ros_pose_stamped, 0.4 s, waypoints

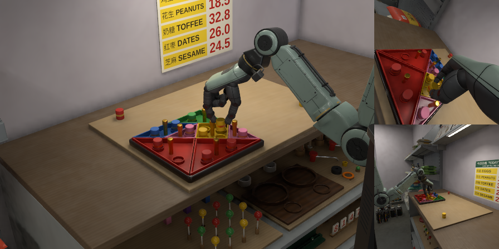R 353 382 90, 2 3 -100, 32 95 4, 10, tips 19 35 149, 21 76 150, 8 53 81, -14 50 72. Base. Camera -898 451 726, 89 2 -46, 0 -100 -4
pose: {position: {x: 0.3529, y: 0.3824, z: 0.0904}, orientation: {x: 0.163, y: 0.986, z: 0.018, w: 0.006}}
gripper: {position: 0.0100}
thumb: {thumb_x: 0.0194, thumb_y: 0.0350, thumb_z: 0.1486}
index: {index_x: 0.0211, index_y: 0.0756, index_z: 0.1504}
middle: {middle_x: 0.0084, middle_y: 0.0527, middle_z: 0.0807}
ring: {ring_x: -0.0137, ring_y: 0.0503, ring_z: 0.0716}
base: {forward: 0.0000, left: 0.0000, turn_left: 0.000}

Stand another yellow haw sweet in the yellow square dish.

pose: {position: {x: 0.3525, y: 0.3830, z: 0.0773}, orientation: {x: 0.163, y: 0.986, z: 0.022, w: 0.004}}
gripper: {position: 0.0000}
thumb: {thumb_x: 0.0205, thumb_y: 0.0400, thumb_z: 0.1476}
index: {index_x: 0.0217, index_y: 0.0706, index_z: 0.1492}
middle: {middle_x: 0.0083, middle_y: 0.0525, middle_z: 0.0812}
ring: {ring_x: -0.0137, ring_y: 0.0495, ring_z: 0.0723}
